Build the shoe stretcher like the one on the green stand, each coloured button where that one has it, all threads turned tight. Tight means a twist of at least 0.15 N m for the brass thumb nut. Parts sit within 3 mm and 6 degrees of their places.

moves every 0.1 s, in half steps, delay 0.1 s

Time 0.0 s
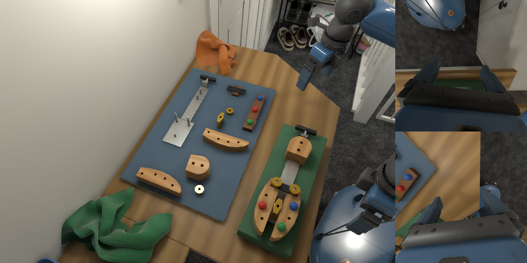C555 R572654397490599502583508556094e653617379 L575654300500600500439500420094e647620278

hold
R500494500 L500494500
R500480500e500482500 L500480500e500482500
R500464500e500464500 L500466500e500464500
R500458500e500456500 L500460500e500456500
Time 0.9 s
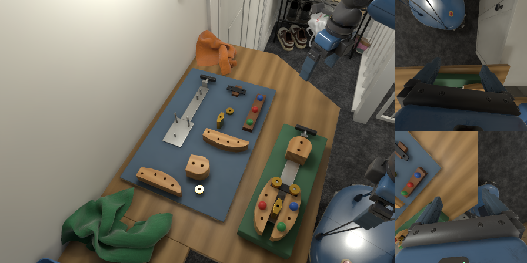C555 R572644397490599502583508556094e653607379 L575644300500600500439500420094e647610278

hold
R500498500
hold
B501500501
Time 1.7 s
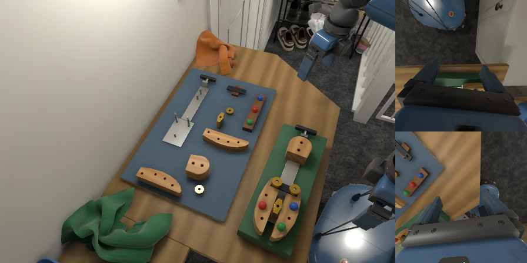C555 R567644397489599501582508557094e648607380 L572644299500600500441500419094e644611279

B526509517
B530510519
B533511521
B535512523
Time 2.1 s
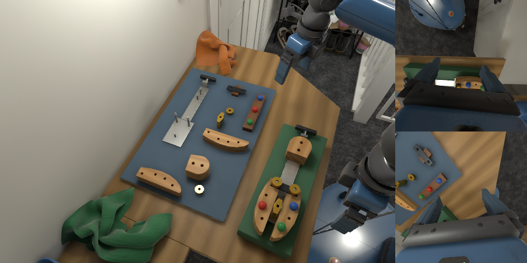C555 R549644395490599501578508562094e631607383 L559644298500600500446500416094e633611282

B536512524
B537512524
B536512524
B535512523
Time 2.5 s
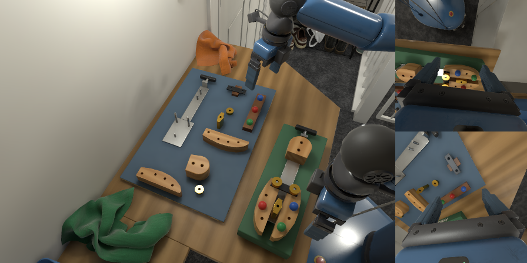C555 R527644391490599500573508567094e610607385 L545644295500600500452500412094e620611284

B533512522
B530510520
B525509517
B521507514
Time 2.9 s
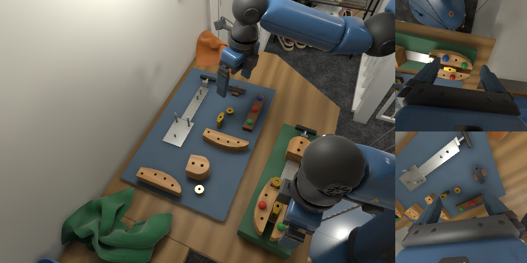C555 R509644386490599499569508572094e592607386 L532644292500600500458500409094e608611286

B516505510
B510503507
B504501503
hold
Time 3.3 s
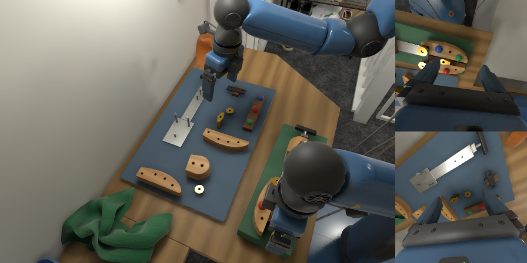C555 R502644384490599499568508573094e586607386 L528644290500600500460500408094e604611286

hold
hold
hold
hold
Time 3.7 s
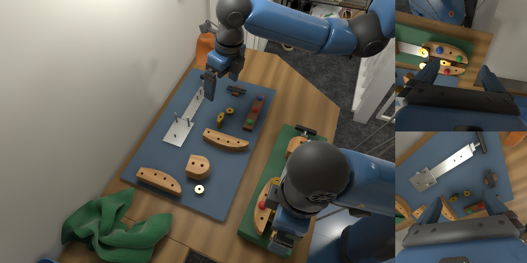C555 R503644384489599499568508573094e586607386 L529644290500600500460500409094e604611286

R506508514510494510500 L490496516498524506460
R516516530522488520500 L482492534496550512460
R528520544532484532500 L480488546496566512460
R532522554536480542500 L480486554496576510500
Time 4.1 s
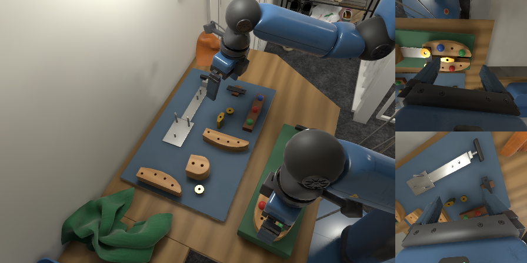C555 R506647390475596512561506579094e598611385 L525643297493600499433495426079e603611282

R534524558538476546500 L478486558496582508473
R532522556536478546500 L476486558496584508500
R524518544530482540500 L472486558496582508500
R518512532522486530500 L472486558494582508500
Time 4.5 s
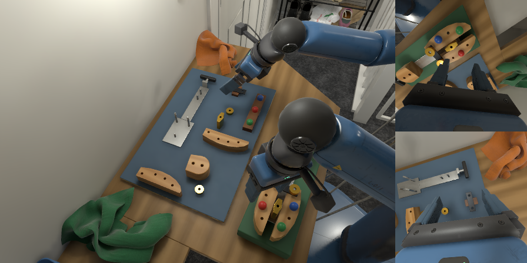C555 R513652402443577528546501589094e626614386 L520640310487599502403488480054e595612280

R510506516512492518500 L472486558490582510500
L474488556486582512500
L474488554480580512500
L474486550472578514500
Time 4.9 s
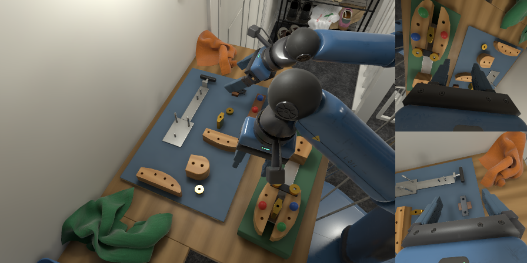C555 R514653404436571530543500591094e631614386 L514637322480598501412481543052e586614282

L474486550466576516500
L474486550464574516500
L474484552462572514500
L472484552464570516500
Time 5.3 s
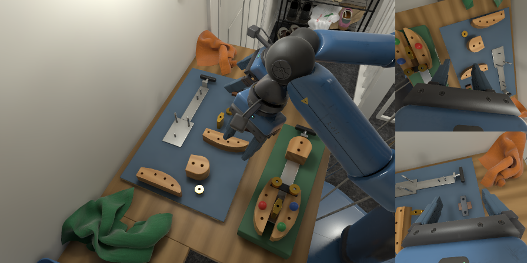C555 R514653404436571530543500590094e631614386 L508634333466593489452492587052e578614288

L470484556474572524500
R500500500 L470484558488576532500
L472486560498576534500
L474496560504574532500
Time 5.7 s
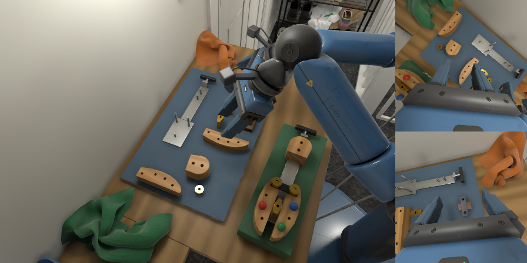C555 R514653404436571530543500590094e631614386 L502631347443582504507500600052e579614286

L480528552506562524500
L488560536506544514500
L494578520504524506500
L498586506
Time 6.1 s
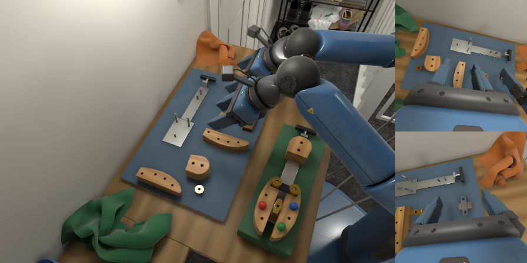C555 R514653404436571530543500590094e631614386 L498641355439574527541501591052e585614280

L500580500502502500500
L502566498
L502536498
L502510498
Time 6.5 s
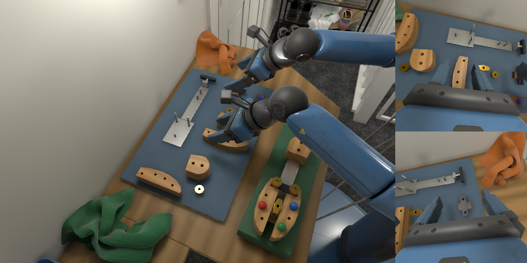C555 R514653404436571530543500590094e631614386 L498655355439574528542500591052e586614278

hold
L500500500
L500502500
L502514502
L506528504
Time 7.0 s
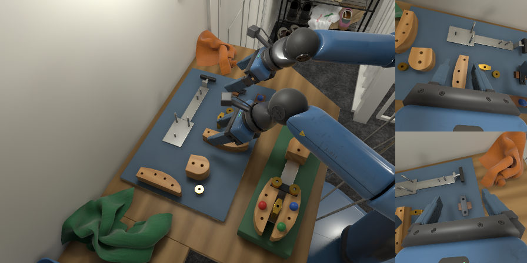C555 R514653404436571530543500590094e631614386 L499656355439574528541500591052e586614278

L504536502
L502534500
L500520500
hold
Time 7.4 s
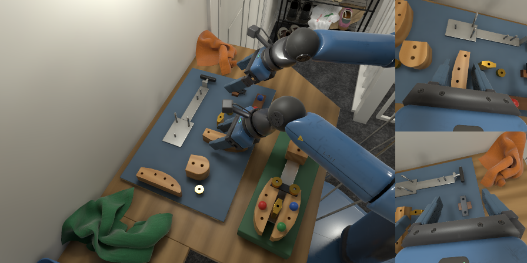C555 R514653404436571530543500590094e631614386 L499663356439574528542500591052e586614278

hold
L502500500500500498477
hold
hold
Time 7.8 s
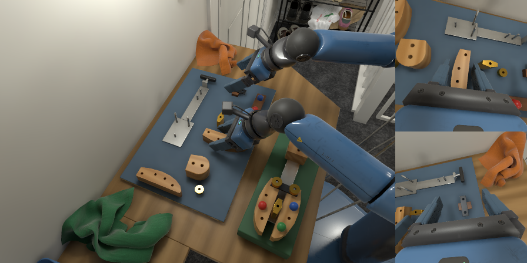C555 R514653404436571530543500590094e631614386 L499664356440575528542500591052e586614278

hold
hold
hold
hold
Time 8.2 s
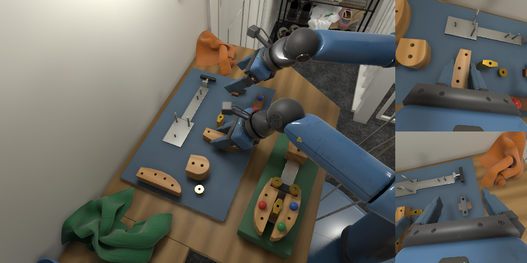C555 R514653404436571530543500590094e631614386 L499664356440575528542500591035e586614278

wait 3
L500470500500498500500
L500444498500490500500
L500454494498466494500
L502476490496440484500
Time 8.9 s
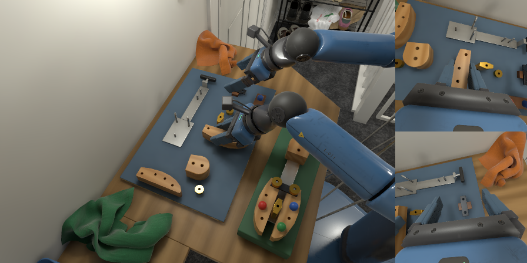C555 R514653404436571530543500590094e631614386 L499656355439575524535500594035e584614280

L506490490496428474500
L510498490500424466500
L512502492504424460500
L514502494510428456500
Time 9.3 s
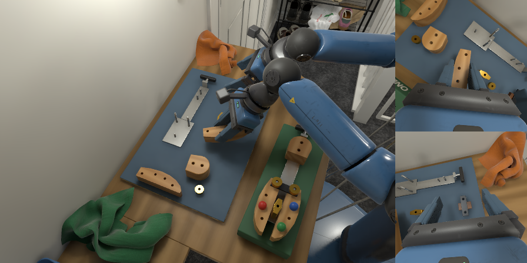C555 R514653404436571530543500590094e631614386 L501655353452587492482499598035e573614294

L516500496518430456500
L516500500524430458500
L514498504528430464500
L512496506532430470500
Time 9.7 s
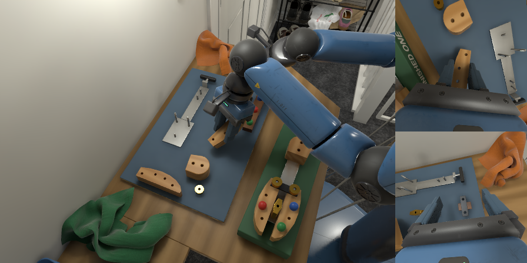C555 R514653404436571530543500590094e631614386 L504655353488599490434499575035e564612302

L508496508532426478500
L506496506528422486500
L504496504520420492500
L502494502510420496500
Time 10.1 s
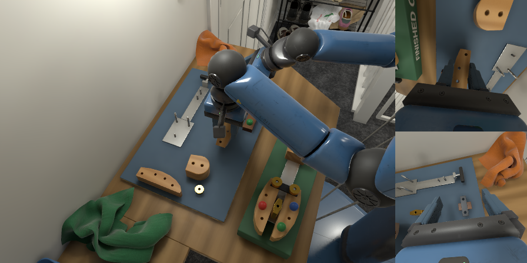C555 R514653404436571530543500590094e631614386 L506654354503599511403500526035e565613298

L502494500498418500500
L502496496486418498500
L504498494478420492500
L506496494474422486500
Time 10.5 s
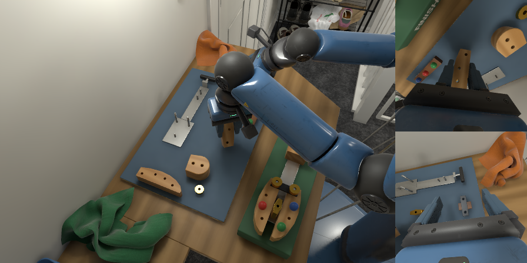C555 R514653404436571530543500590094e631614386 L506653354498600506406501465035e565613299

L506496498484420488500
L504496502498418492500
L506496502508420488500
L508494502514420480500
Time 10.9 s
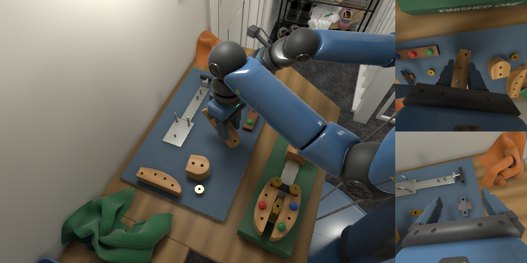C555 R514653404436571530543500590094e631614386 L507653354506600500444503417035e562612302

L506494504514420474500
L500492508512422470500
L484492512508424466500
L464490518504426462500
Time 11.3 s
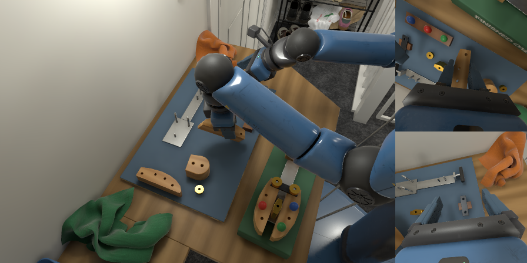C555 R514653404436571530543500590094e631614386 L508651355522596518503517402035e558611301

L438486522500430458500
L416484526496434456490
L398484530500438458500
L390482532504440466500
